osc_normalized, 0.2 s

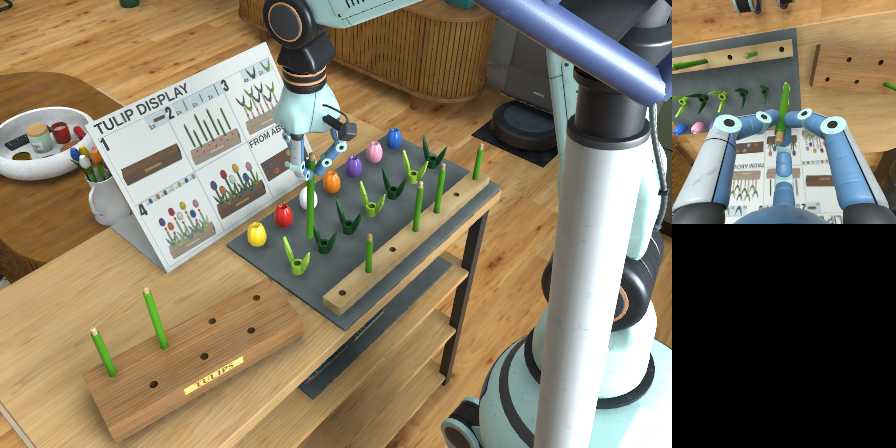R 394 62 267, 0 -1 -100, 62 78 -1, 6, tips 0 -14 144, 8 4 143, -9 5 143. Base. Camera -118 590 833, 48 -55 -68, -76 -65 0

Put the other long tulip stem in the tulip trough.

[0.054, 0.293, -0.041, -0.011, -0.004, -0.023, 1.00, 0.000, 0.007, -0.003, 0.010, -0.008, 0.006, 0.000, 0.000, 0.000, 0.000, 0.000, 0.000]
